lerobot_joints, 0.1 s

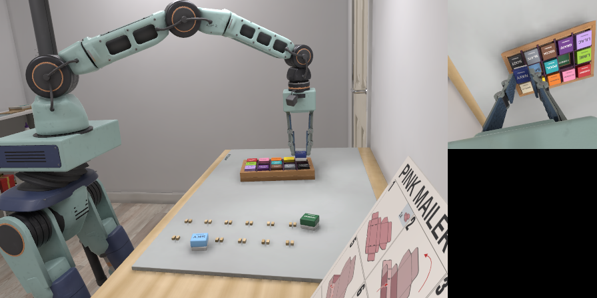R joints -23 65 9 51 -6 63 -64, 626 319 95, -1 5 -100, -100 -6 1, 33. Torso joints 423. Base. Camera 703 -858 401, -26 94 -24, 97 25 -8
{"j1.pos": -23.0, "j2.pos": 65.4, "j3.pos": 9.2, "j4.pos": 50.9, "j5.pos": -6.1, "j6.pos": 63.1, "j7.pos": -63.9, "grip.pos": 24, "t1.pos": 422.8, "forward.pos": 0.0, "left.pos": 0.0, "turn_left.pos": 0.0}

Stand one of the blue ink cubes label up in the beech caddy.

{"j1.pos": -23.7, "j2.pos": 67.5, "j3.pos": 10.0, "j4.pos": 47.5, "j5.pos": -6.5, "j6.pos": 64.0, "j7.pos": -66.1, "grip.pos": 18, "t1.pos": 422.9, "forward.pos": 0.0, "left.pos": 0.1, "turn_left.pos": 0.0}
